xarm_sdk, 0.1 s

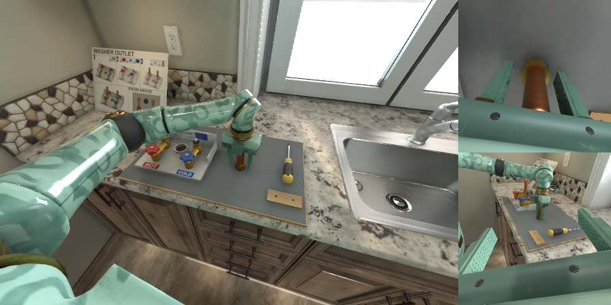R 340 -294 266, 30 95 -7, 91 -27 31, 110. L 527 147 38, 1 0 -100, 1 -100 0, 55. Base. Camera 140 31 470, 67 27 -69, 38 -93 0
right.set_servo_cartesian([339.9, -293.5, 265.7, 102.7, -71.6, 150.4])
right.set_gripper_position(850)
left.set_servo_cartesian([526.6, 147.3, 37.8, 179.9, -0.3, 0.5])
left.set_gripper_position(426)
base.move(0.0, 0.0, 0.0)

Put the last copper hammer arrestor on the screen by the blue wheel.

right.set_servo_cartesian([339.9, -293.5, 265.8, 102.7, -71.6, 150.4])
left.set_servo_cartesian([526.4, 146.9, 38.4, 179.9, -0.3, 0.5])
left.set_gripper_position(117)
